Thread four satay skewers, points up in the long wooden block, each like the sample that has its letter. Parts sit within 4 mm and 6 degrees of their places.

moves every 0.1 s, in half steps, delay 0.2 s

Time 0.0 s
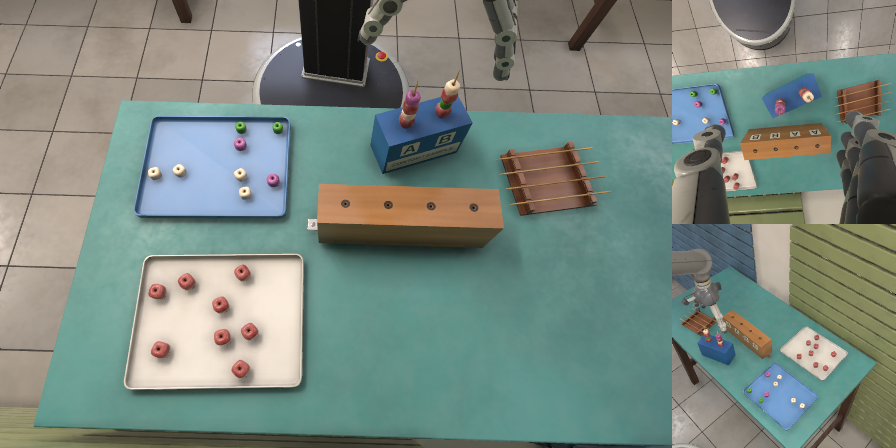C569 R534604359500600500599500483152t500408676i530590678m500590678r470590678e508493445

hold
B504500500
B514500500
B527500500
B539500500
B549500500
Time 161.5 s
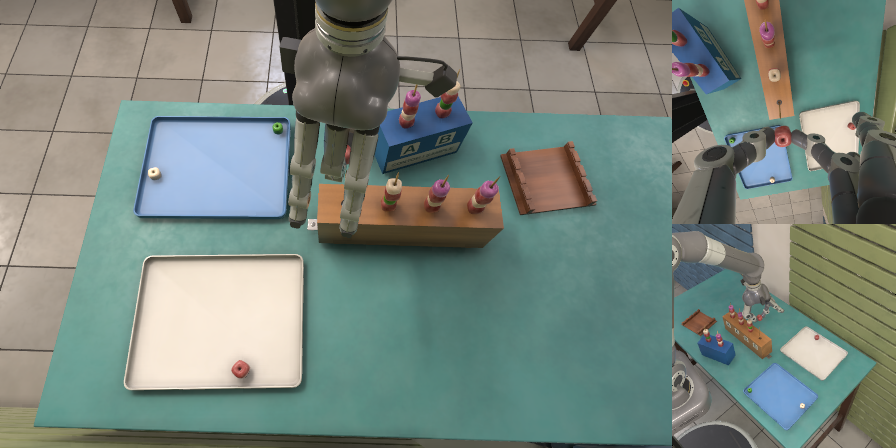C569 R503612321499600495479495402018t500477675i530597676m500518677r470601674e496485404

hold
R506518498500502500500
R509534496498504501500
R507536497498504501500
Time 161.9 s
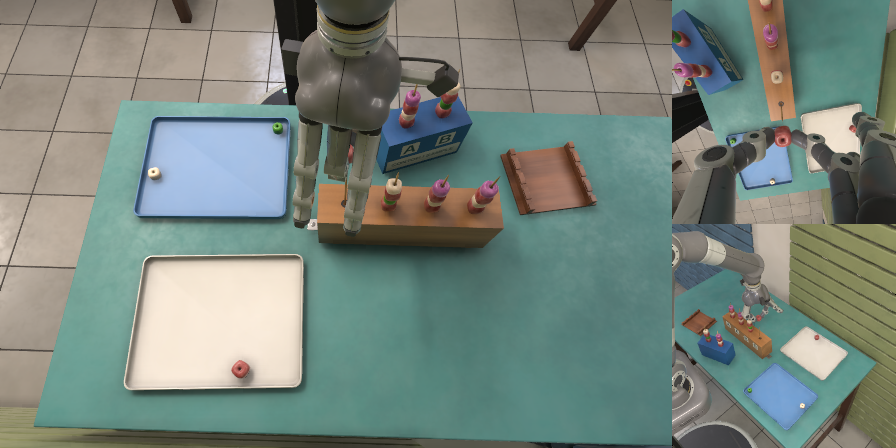C569 R504613321499600496478496403018t500477675i530597676m500518677r470601674e497485403

R503534501
R501534502
R500540500
R502554499e517520469
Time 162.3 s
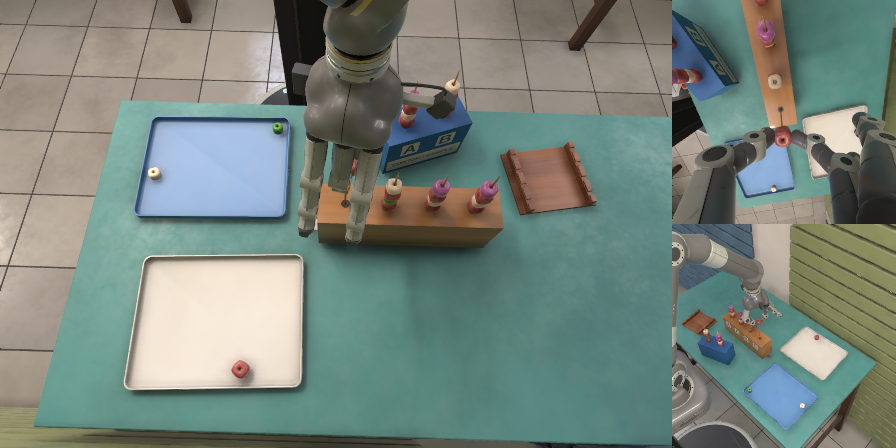C569 R505621320499600495476495403018t500477675i530597676m500518677r470601674e499488398

R500568500
R500574500
R500572500
R503562501
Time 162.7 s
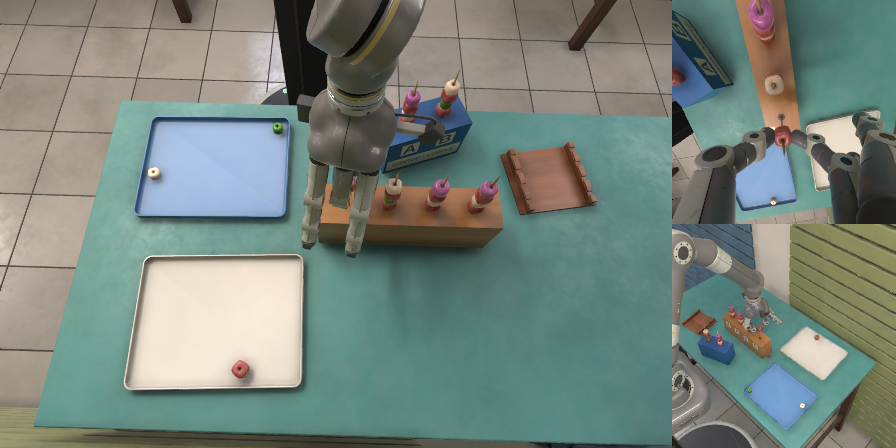C569 R505636320499600495476495403018t500477675i530597676m500518677r470601674e502493389

R501550502t500506498m500491497r500505497
R498526501t500502499m500497499r500502499
R498506501t500499500m500501500r500501500
Rt500498500m500502500r500499500
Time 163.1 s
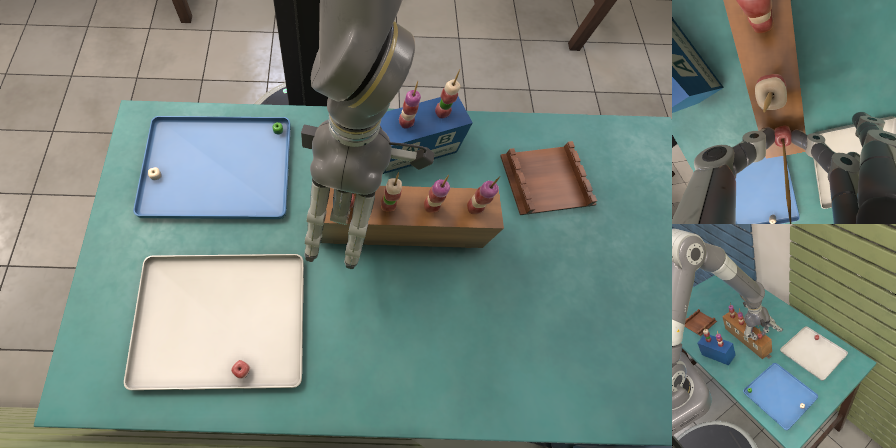C569 R505647320499600495476495403019t500477675i530597676m500519677r470602674e503498383

Rt500497500m500503500
Rt500497500
R500500500t500497500i500505497m500503500r500505497
Rt500499500i500510494m500503500r500509495
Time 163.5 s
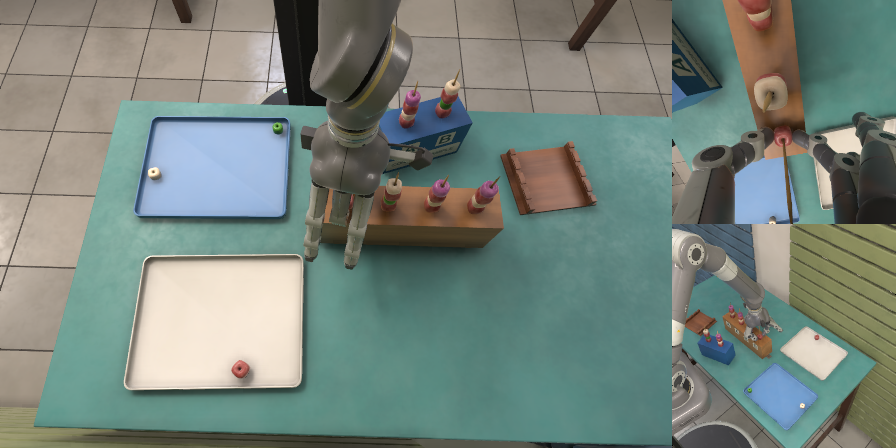C569 R505646320499600495476495403024t500474675i530597676m500522678r470601674e503498383

R500496500i500515491r500513492
R500470500
R500442500i500512492m500501500r500509493
R500420500503500501500t500499500i500510492
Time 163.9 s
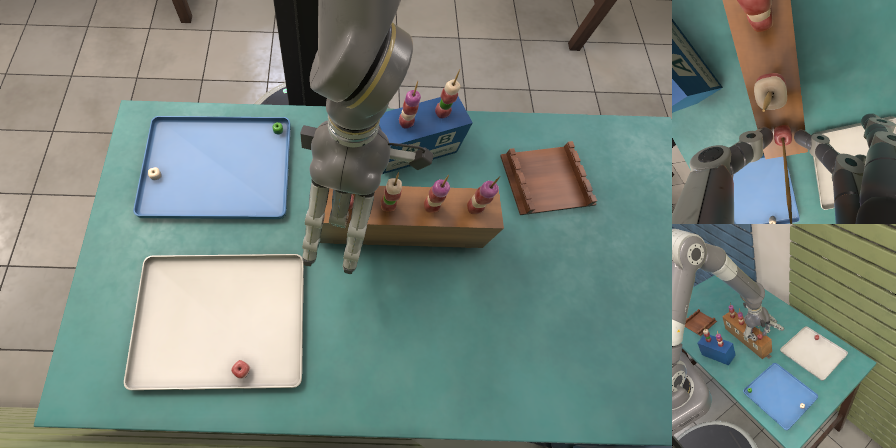C569 R505644320499600495476495403028t500473675i530611668m500524678r470613667e503497385

R500410500i500509492
R500404500504500498500i500507494r500505496
R500404500i500505496r500505496
R497404499504500500500r500505496
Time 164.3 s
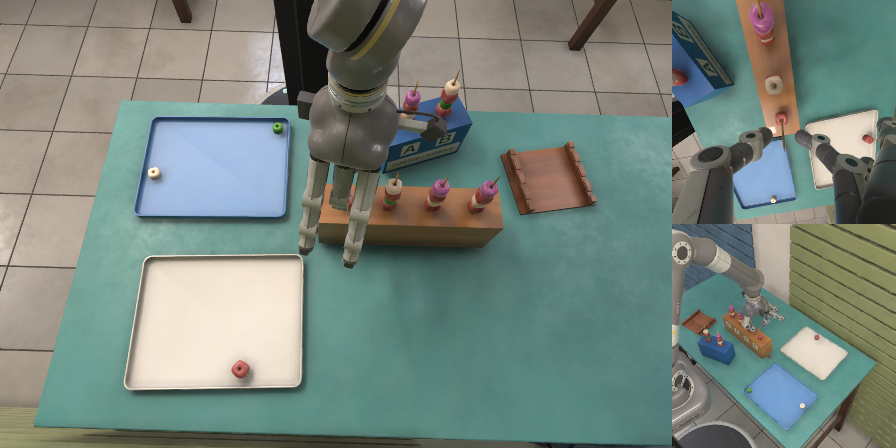C569 R505624320499600496476496403029t500472675i530621659m500525678r470616664e500489396

R499406498i500501499r500505495
R501406497504500500500r500505495
R499412498
R499456498504500500500r500503497
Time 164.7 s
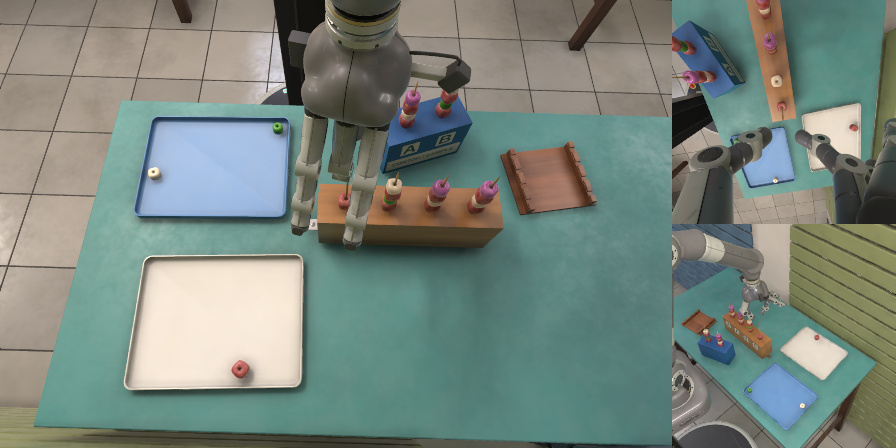C569 R505603320500600498476498403030t500472675i530624657m500525678r470620661e496484407

R500504500
R501516497r500503497
Rr500503497
Rr500503497
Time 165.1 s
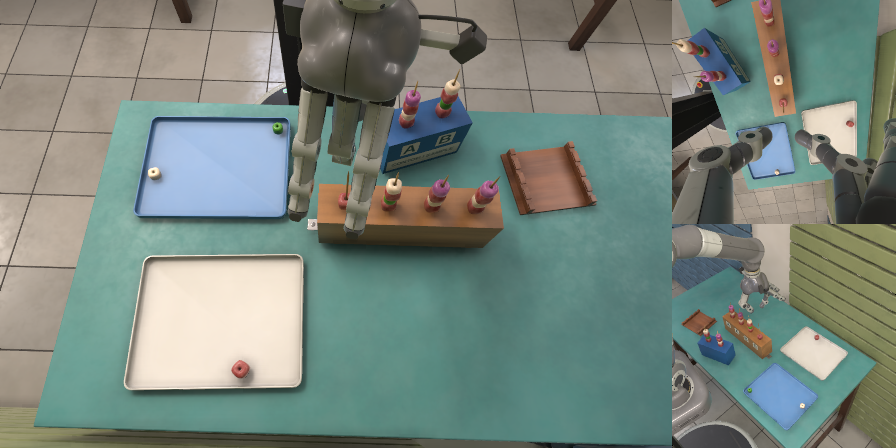C569 R505599320500600500476500403030t500472675i530624657m500525678r470618663e496483407

hold
hold
R500492500e502492499
R500476500r500506495e502476499
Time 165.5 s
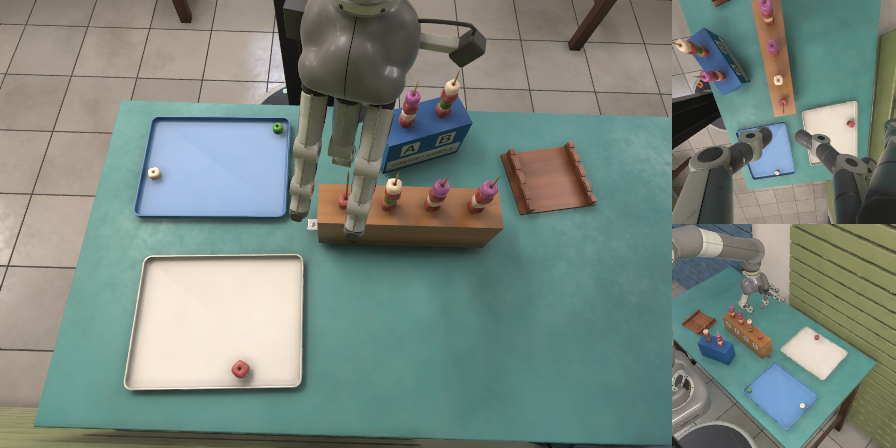C569 R505599320500600500476499403030t500472675i530624657m500525678r470616665e496483407

R500460500e500462500
R498450501e499456503
R498450501r500505496e499456503
R500452500r500505496e499458503
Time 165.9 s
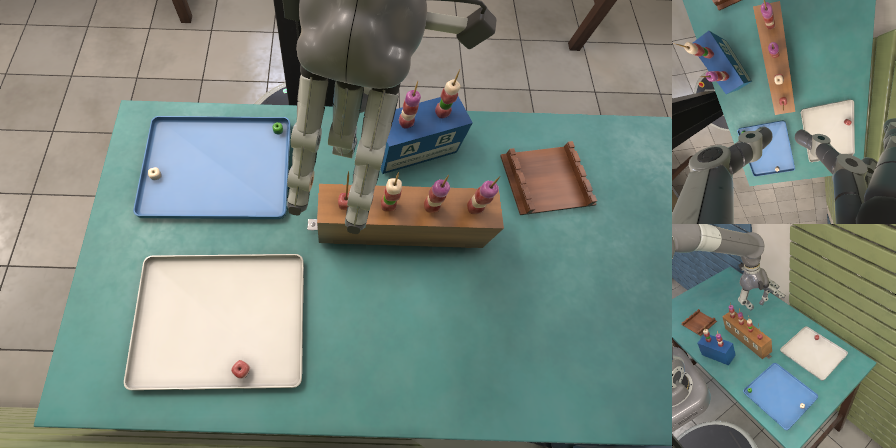C569 R505591320500600500476499403030t500472675i530624657m500525678r470618663e496476408

R500458500r500505496e500460500
R500462500r500504496e502460499
R500464500e501460497
R500470500e502462495
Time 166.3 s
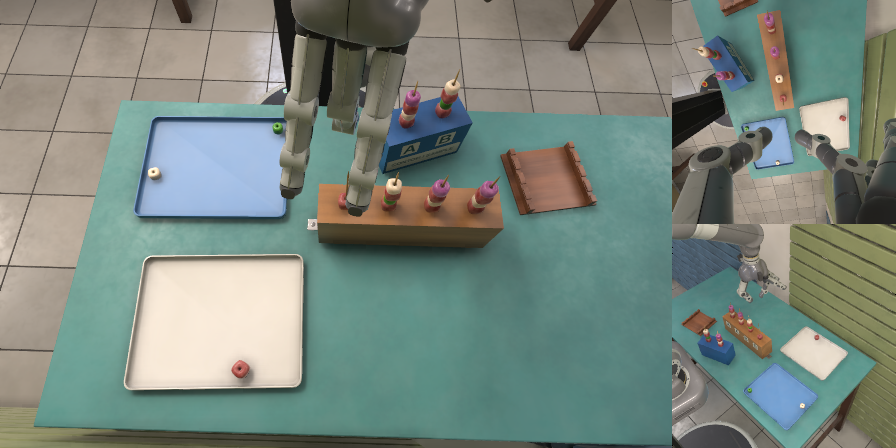C569 R505581320500600500476499403030t500472675i530624657m500525678r470623659e496467408

Re502476495
R501498502
hold
hold
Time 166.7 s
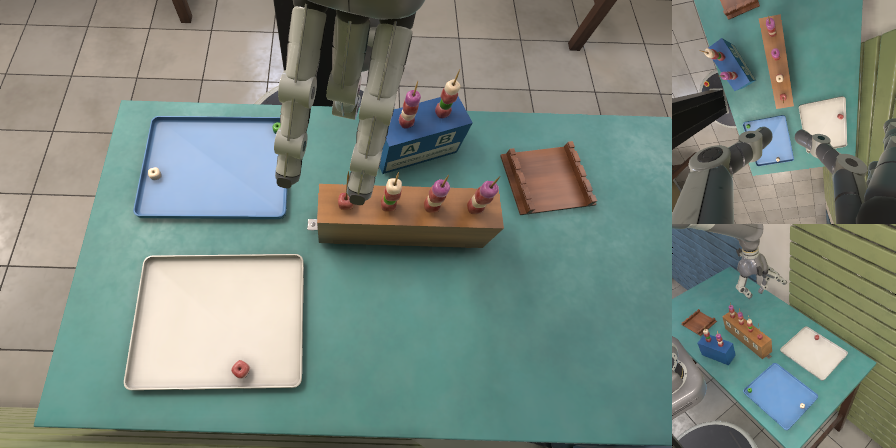C569 R505577320500600500476500403030t500472675i530624657m500525678r470624657e496461407

hold
R486498519500504500500m500501500
R472502540500508500500
R463530555499510498500
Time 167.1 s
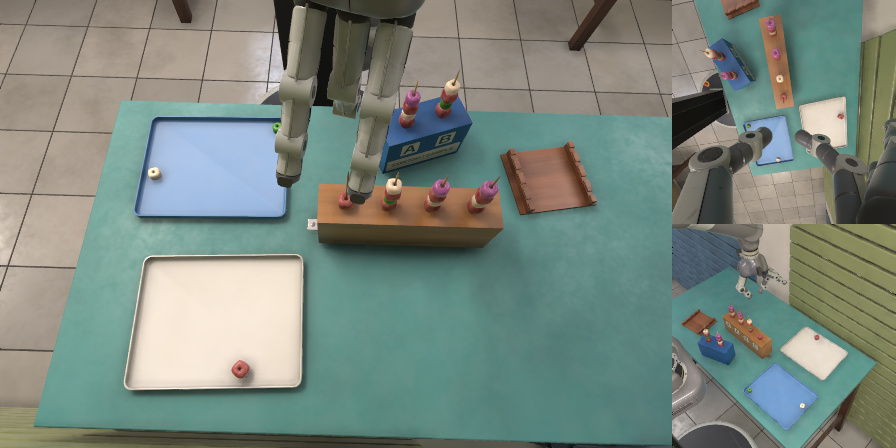C569 R504577322499600500475500403030t500472675i530624657m500525678r470624657e496461409

R462562560500512500500
R465580556498514501500
R466584554498514501500
R466584554498514501500
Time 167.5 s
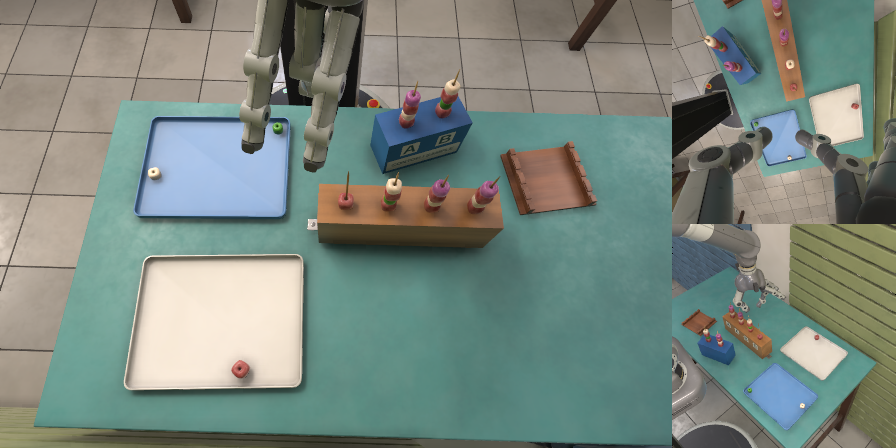C569 R496589334500600499466499406031t500472675i530624657m500526678r470624657e493459413

R467586551498512501500
R469588548498512501500
R470588548498514501500
R470588548498514501500
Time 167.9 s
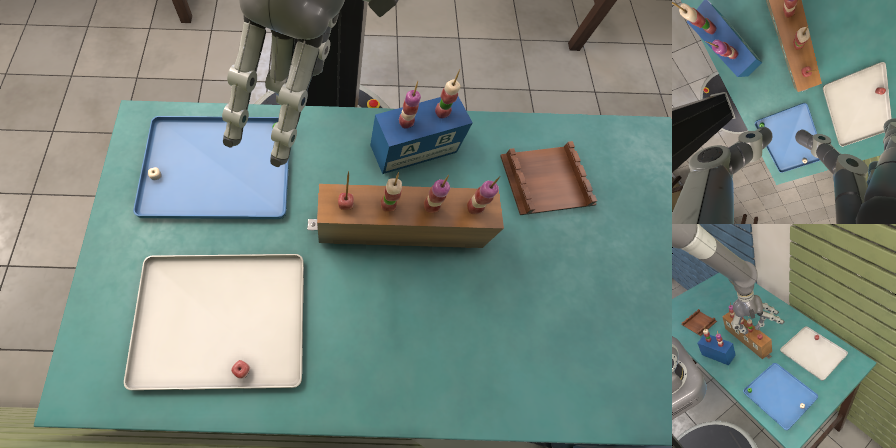C569 R489609345499600498457498410031t500472675i530624657m500526678r470624657e493461407

R470588548498514501500
R471588545498514501500
R471590545498512501500
R470590546498512501500
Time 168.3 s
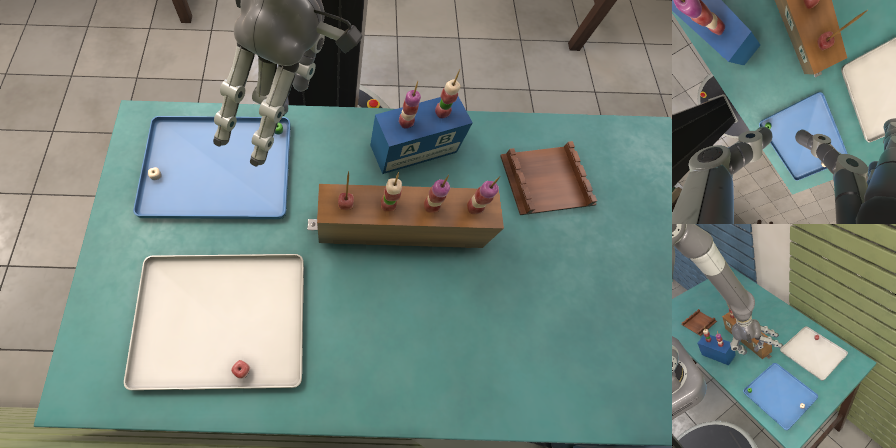C569 R482629356498600497447497415031t500472675i530624657m500526678r470624657e492468393

R471590545498514501500
R472590542497514499500
R474590542497512499500
R478576535498510501500
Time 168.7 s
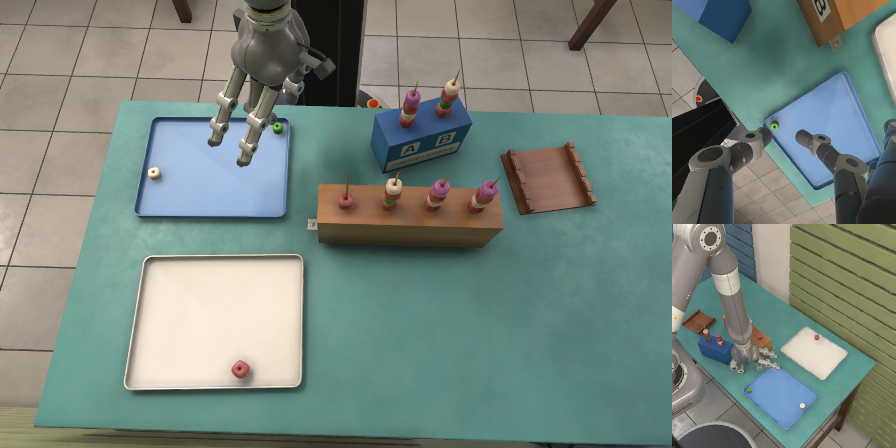C569 R475650366497600497439496421031t500472675i530624657m500526678r470624657e478482374

R484558529498508501500
R494532516
R498510505499502498500
hold
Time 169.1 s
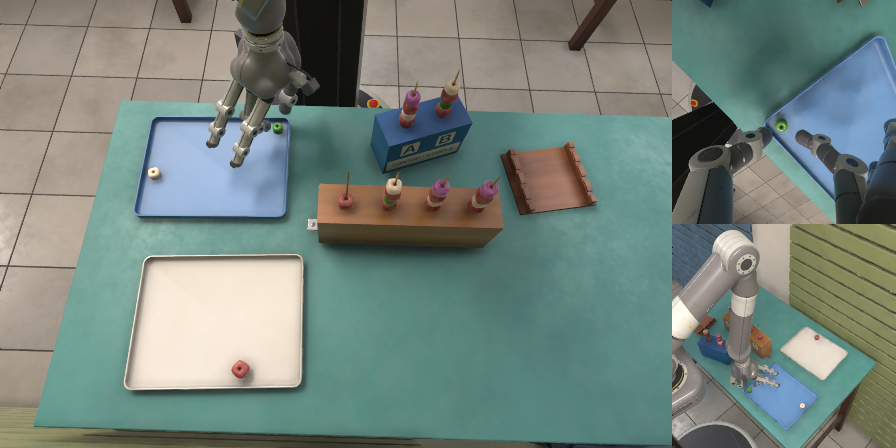C569 R472663372497600496434495425031t500472675i530624657m500526678r470624657e466496364

hold
R495506493501500502500
R491514489
R494520492
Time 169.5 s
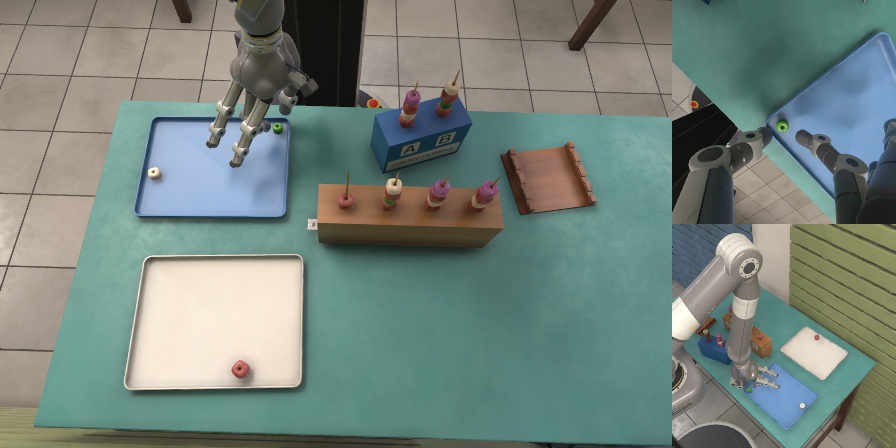C569 R471663371497600496434495425031t500472675i530624657m500526678r470624657e465496364

R497522497498500501500
R495514493
R491504489
R487498486
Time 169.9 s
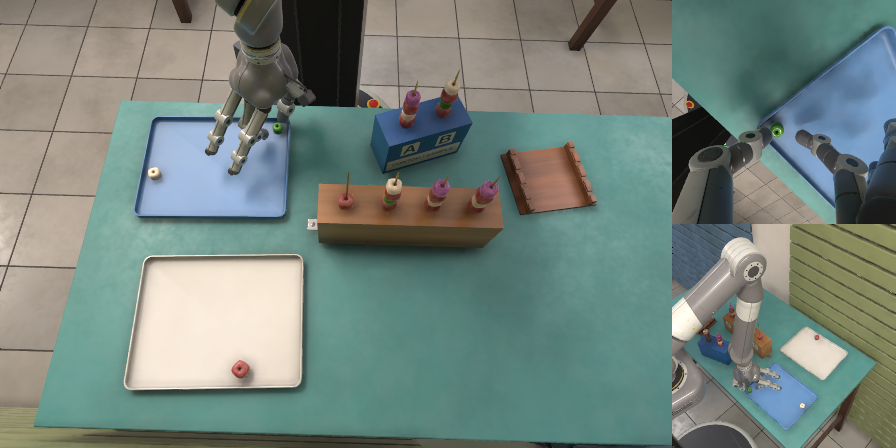C569 R470668370496600496434495425031t500472675i530624657m500526678r470624657e464501361

R488500488
R497506497
R503510503
R503514503
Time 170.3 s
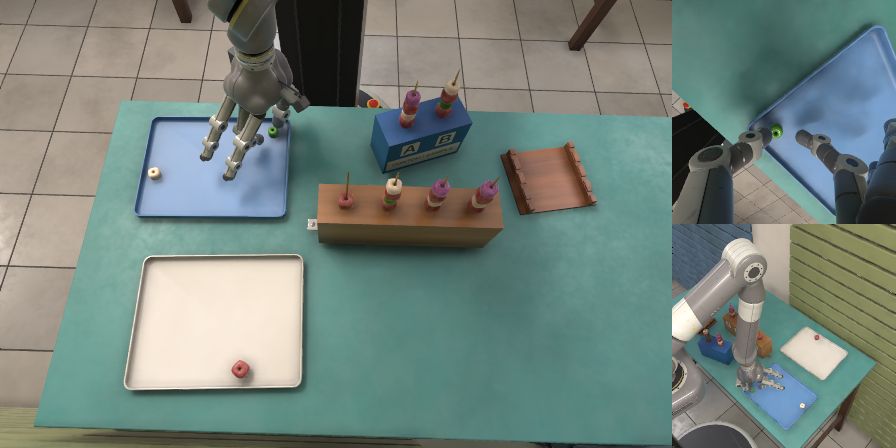C569 R468668367496600496434495425031t500472675i530624657m500526678r470624657e463501361

R501514502
R500508500
R500502500
hold
